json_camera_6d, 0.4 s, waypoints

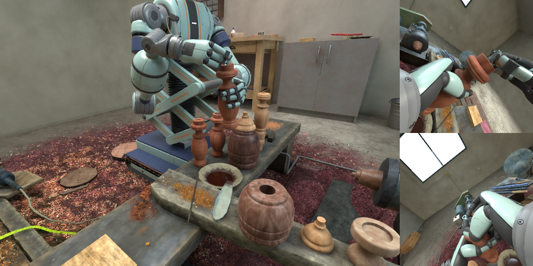R 82 -213 570, 87 19 46, 39 32 -86, 2, tips 18 34 107, 18 57 108, 7 45 63, -10 43 56. L 61 -115 590, -70 45 -55, -70 -28 66, 9, tips 16 -35 125, 21 -61 125, 5 -56 120, -15 -75 123. Camera 722, -3 -92 -38
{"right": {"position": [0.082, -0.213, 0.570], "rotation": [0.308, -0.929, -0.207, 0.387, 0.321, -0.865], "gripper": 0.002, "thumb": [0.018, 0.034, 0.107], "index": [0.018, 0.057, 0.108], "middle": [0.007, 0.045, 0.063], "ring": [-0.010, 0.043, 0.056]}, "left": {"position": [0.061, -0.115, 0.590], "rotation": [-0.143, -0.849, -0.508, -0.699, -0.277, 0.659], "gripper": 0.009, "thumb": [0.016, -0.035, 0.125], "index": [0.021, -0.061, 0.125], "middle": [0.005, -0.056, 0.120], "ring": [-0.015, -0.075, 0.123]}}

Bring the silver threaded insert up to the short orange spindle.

{"right": {"position": [0.082, -0.208, 0.572], "rotation": [0.309, -0.928, -0.207, 0.386, 0.321, -0.865], "gripper": 0.000, "thumb": [0.019, 0.047, 0.100], "index": [0.020, 0.047, 0.102], "middle": [0.007, 0.045, 0.063], "ring": [-0.010, 0.043, 0.056]}, "left": {"position": [0.060, -0.117, 0.590], "rotation": [-0.148, -0.847, -0.510, -0.699, -0.275, 0.661], "gripper": 0.001, "thumb": [0.015, -0.058, 0.118], "index": [0.022, -0.056, 0.124], "middle": [0.005, -0.051, 0.117], "ring": [-0.014, -0.068, 0.123]}}
